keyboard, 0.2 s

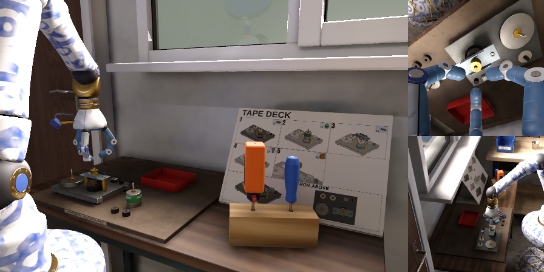R -329 247 868, 0 100 0, -2 0 100, 33, tips 0 -25 133, 21 12 133, -21 12 133. Base. Camera 377, 0 20 98, 100 1 0

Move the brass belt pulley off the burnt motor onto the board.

> f11
